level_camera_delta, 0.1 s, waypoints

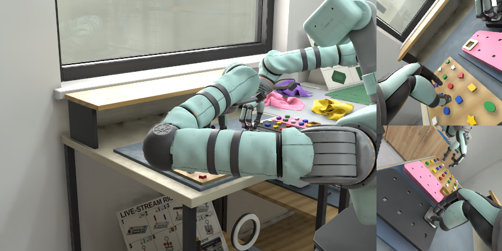R 193 421 1429, -2 100 -1, -76 -2 -65, 8, tips 13 29 103, 18 49 104, 3 51 105. L 66 397 1224, -1 100 2, 65 2 -76, 16, tips 13 -20 105, 13 -59 105, 5 -37 63. Base. Camera 479, 0 28 96, 100 0 0

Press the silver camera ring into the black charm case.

R499504500500501500500t500501500i500501500m500500500 L500500501500500500499t500500500i500500500m500499500 B500499500
